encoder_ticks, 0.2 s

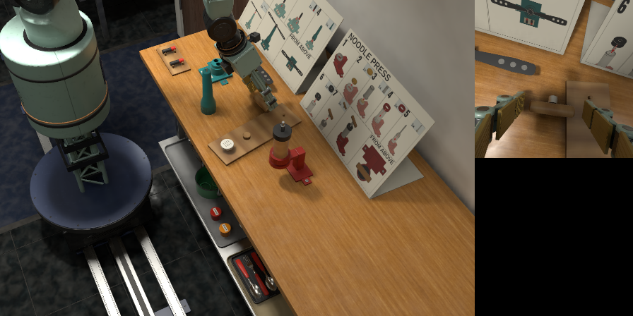R joints 42 43 135 151 21 -20, 556 -398 853, 37 -11 -92, 8 -99 15, 104. Torso joints 161. Camera -124 -1591 2241, 28 56 -78, 90 -44 0
2527,2537,3580,3770,2282,1826,104,161

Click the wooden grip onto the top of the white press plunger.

2526,2554,3578,3790,2297,1805,104,161
